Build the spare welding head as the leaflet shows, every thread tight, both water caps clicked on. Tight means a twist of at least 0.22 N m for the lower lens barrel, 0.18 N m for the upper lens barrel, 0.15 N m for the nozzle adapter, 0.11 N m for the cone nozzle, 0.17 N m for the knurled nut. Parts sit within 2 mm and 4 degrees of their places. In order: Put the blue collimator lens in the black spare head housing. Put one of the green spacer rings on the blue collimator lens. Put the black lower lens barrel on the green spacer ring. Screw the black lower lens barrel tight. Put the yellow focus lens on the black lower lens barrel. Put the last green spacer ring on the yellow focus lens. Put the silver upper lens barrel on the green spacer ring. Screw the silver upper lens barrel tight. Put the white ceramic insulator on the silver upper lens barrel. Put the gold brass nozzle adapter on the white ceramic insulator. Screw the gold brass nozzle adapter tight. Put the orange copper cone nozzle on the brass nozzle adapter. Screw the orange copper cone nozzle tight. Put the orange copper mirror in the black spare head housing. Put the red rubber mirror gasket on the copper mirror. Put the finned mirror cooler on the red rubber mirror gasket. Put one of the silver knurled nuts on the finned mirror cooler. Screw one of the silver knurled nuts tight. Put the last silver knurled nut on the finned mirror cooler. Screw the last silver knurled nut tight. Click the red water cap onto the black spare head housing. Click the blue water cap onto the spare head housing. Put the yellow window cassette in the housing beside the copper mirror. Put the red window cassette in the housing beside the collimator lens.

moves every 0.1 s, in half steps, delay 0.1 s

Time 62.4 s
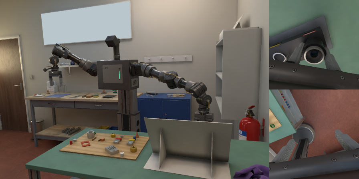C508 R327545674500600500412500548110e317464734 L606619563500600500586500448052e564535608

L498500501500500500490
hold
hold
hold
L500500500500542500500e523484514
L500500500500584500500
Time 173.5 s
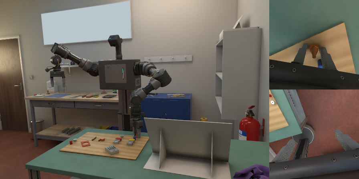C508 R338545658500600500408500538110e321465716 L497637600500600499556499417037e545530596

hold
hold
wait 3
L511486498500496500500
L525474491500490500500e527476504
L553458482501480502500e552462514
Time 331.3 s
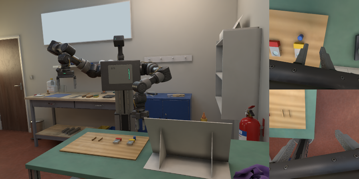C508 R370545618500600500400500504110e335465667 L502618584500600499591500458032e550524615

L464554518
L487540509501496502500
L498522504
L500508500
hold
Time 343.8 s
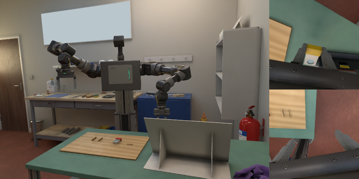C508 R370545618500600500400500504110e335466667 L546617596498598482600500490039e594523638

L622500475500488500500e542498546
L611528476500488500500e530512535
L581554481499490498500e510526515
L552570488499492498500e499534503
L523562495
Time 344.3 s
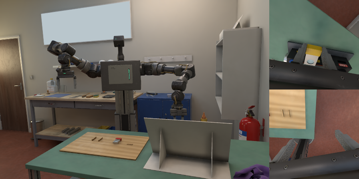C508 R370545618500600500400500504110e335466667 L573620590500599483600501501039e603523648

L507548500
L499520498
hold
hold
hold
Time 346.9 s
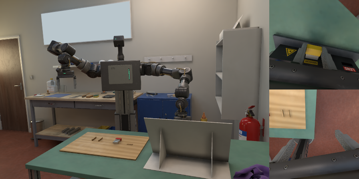C508 R370545618500600500400500504110e335466667 L577629579500598482600500504039e596530640

L501498487
L501498487
L501500487
L500500488
L500500493
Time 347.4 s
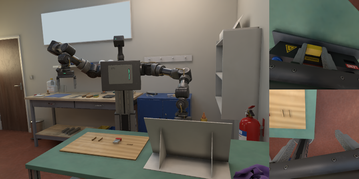C508 R370545618500600500400500504110e335466667 L577629576500598482600500504039e594530638

hold
hold
hold
L500500500500500500511
hold
hold
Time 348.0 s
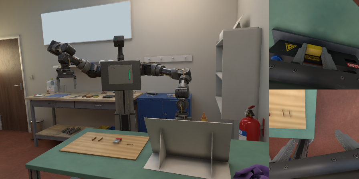C508 R370545618500600500400500504110e335466667 L577629575501598482600500504039e593530638

hold
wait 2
L501490502
L501474504
L488456508500502500500
L468444514498504501500e512462504
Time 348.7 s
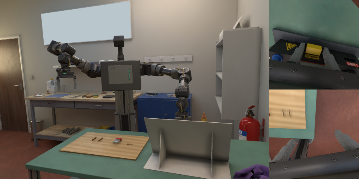C508 R370545618500600500400500504110e335466667 L577628575501598482600500504050e594529638

L437444517497506499500
L407454518497506499500
L382468517496508501500
L373480514496510501500
L370488513496512501500e452494460
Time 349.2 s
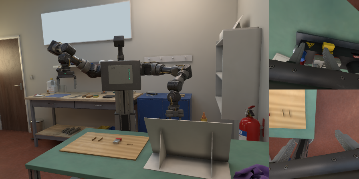C508 R370545618500600500400500504110e335466667 L560616579500598480600500499050e593523637

L370494513496512501500
L370496513494512502503
L370500513494512502500
L370502513494512502500
L372504512494514502500e411506455
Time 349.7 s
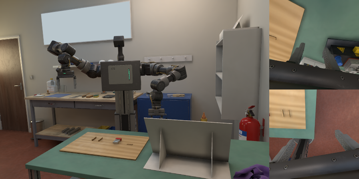C508 R370545618500600500400500504110e335466668 L528614582497597475599500489053e579524627

L370506513494514502500
L369508511493512500500
L370512513494512502500
L370514513494512502500
L376518511496512501500e393518479
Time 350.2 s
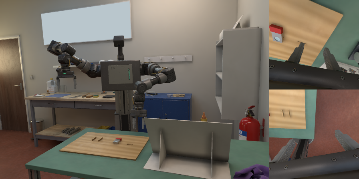C508 R370545618500600500400500504110e335466667 L496616585494595471598500479053e556527617

L376526511496510501500e388520485
L390532510496508501500e397524493
L408542510497506502500
L438542507497506502500
L468538502
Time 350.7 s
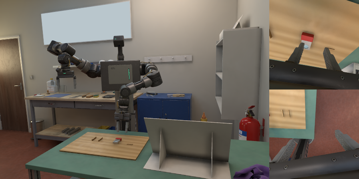C508 R370545618500600500400500504110e335466667 L468623588491594468596500471053e531533614

L488526500
L498514501
hold
hold
hold
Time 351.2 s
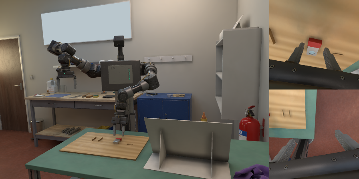C508 R370545618500600500400500504110e335466667 L464629588489594467595500470053e527538615

L502514499
L502528499
L503536501500498500500
L500532500
L500520500
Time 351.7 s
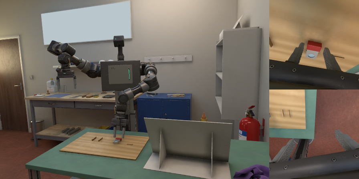C508 R370545618500600500400500504110e335466667 L464633588490594467595500470053e527541616

hold
hold
L501500502500500500460
L501500502500500500460
L500500500500500500460
L500500500500500500460
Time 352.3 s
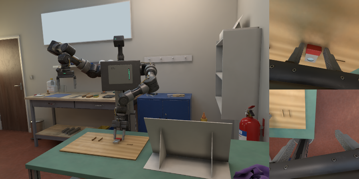C508 R370545618500600500400500504110e335466667 L464636588490594467596500470048e526543616

L500500500500500500490
L498500501500500500490
L498500501500500500490
hold
hold
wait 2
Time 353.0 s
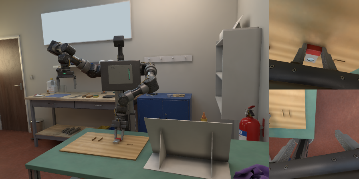C508 R370545618500600500400500504110e335466667 L464636588490594467596500470039e526543616

L509486503
L521472510e524476494
L550462522500498500500e552468492
L580462534500496500500e576470496
L606468545500492500500e601474501
L617474551500492500500
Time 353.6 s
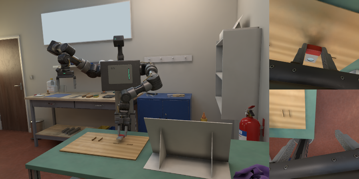C508 R370545618500600500400500504110e335466667 L472630592490594467596500471039e535538615

L621482555500492500500
L621486555502492499500
L622488552502492499500e613486534
L623490546502490499500e616484542
L626490540500490500500e621484555
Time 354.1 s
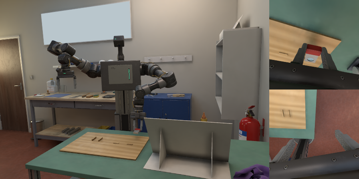C508 R370545618500600500400500504110e335466667 L501625605492594466598500478039e562534620

L629490533500490500500e626486568
L631490522500490500500e626486583
L633490514500490500500e622482595
L633490502500490500500e614478602
L632488493500490500500
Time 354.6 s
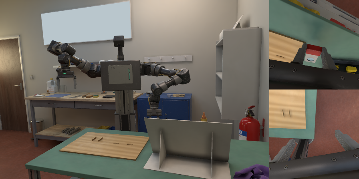C508 R370545618500600500400500504110e335466667 L533623612495594466599500486039e593531638

L631488481500490500500
L630488473500490500500
L626490463499490498500
L625490457499490498500
L623492454500490500500e524486544
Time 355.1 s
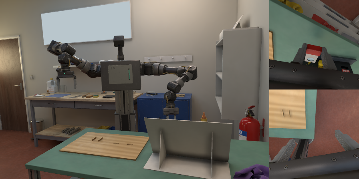C508 R370545618500600500400500504110e335466667 L565620607498594466600500495039e612526661

L625496450498492501500e516486532
L621504452497492499500
L615514454499492498500
L599530462
L574540471500496500500
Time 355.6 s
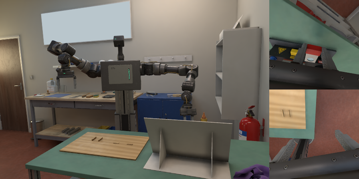C508 R370545618500600500400500504110e335466667 L594621595500594466600500502039e616524668

L544544483
L521536491499498498500
L505520497499498498500
hold
hold
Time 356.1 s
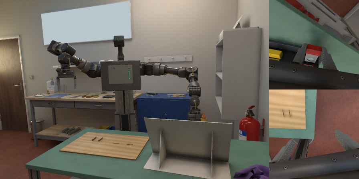C508 R370545618500600500400500504110e335466667 L605629591501594466600500504039e614528665

hold
L498500501
hold
L500500500
L499500496
L499500491
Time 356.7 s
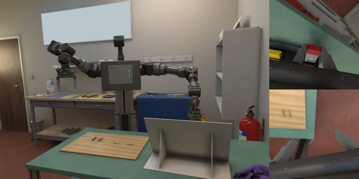C508 R370545618500600500400500504110e335466667 L605629591502594466600500504039e614528665

L498498487
L498498487
L501498487
L501500487
L501500487
